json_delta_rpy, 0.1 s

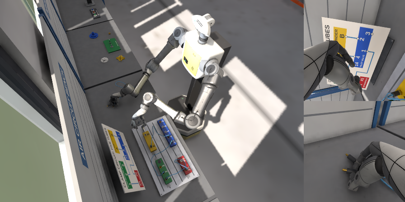R 807 -106 3, 40 38 -84, 69 -73 0, 0, tips 18 39 121, 20 63 123, 7 47 76, -11 44 68. L 707 311 239, 11 70 -71, -99 15 0, 14, tips 16 -29 122, 18 -72 123, 7 -47 81, -11 -44 71. Base. Camera 853 822 1406, -23 -49 -84, -91 42 0

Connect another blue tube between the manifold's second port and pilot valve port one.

{"right": {"position": {"x": 0.2, "y": 0.0, "z": 6.1}, "middle": {"middle_x": 0.0, "middle_y": -0.1, "middle_z": -1.0}}, "left": {"position": {"x": 0.4, "y": -2.9, "z": -1.0}, "rotation": {"roll": 0.0, "pitch": 0.0, "yaw": -2.0}}}
